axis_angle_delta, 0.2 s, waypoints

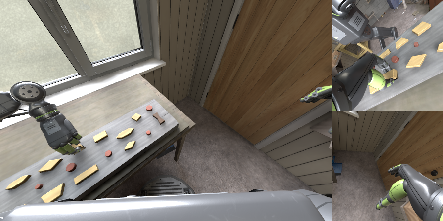R 278 -470 250, 1 0 -100, 99 -16 1, 96, tips 15 -12 123, 21 106 124, 4 106 125, -13 107 122, -28 104 102. L 271 352 88, 0 -1 -100, 81 59 0, 19, tips 15 -27 124, 24 -61 126, 5 -62 125, -10 -42 56, -22 -42 51. Base. Head -2 51. Camera 95 -3 515, 63 -3 -78, -4 -100 0

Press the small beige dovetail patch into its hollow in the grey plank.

right position: 0.0 0.0 0.0; rotation: 0.94 0.34 -0.05 0.1
left position: 0.1 0.1 0.0; rotation: 0.17 -0.29 0.94 0.8; gripper: 0.5; thumb: 0.4 -3.4 -1.4; index: -0.3 2.0 -0.8; middle: 0.0 1.6 -0.8; ring: 0.0 0.0 0.0; little: 0.0 0.0 0.0
base: -0.1 0.0 0.0
